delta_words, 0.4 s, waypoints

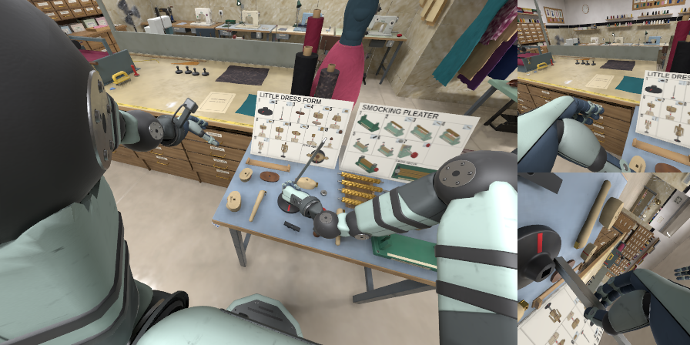R 123 496 375, 22 32 92, -97 2 23, 8, tips 18 29 104, 21 51 105, 6 47 105, -8 36 47. L -139 293 403, 62 70 36, 49 1 -87, 81, tips 13 10 103, 18 -89 104, 3 -89 105, -11 -90 102. Base. Head 15 49. Camera 614, 0 75 66, 100 0 0

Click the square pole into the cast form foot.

R down 6 tipaway 0 close 8t497524488i497487495m498491495r500499501 L right 0 tipaway 0 B500500500
